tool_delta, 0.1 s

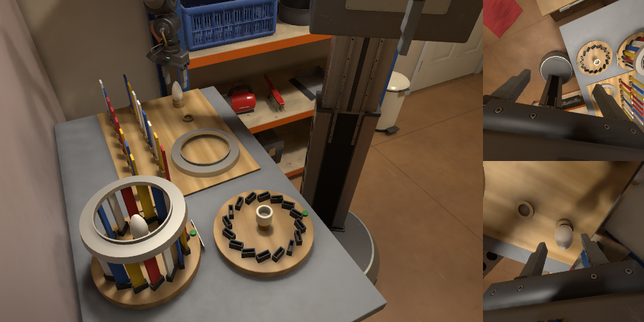R -235 653 1117, 0 100 -1, -90 1 43, 60. L 288 213 460, 0 100 0, -99 0 14, 110. Base. Camera 759, 0 68 73, 100 0 0

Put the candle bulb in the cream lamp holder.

R500501526500500500500 L500500500 B500500500
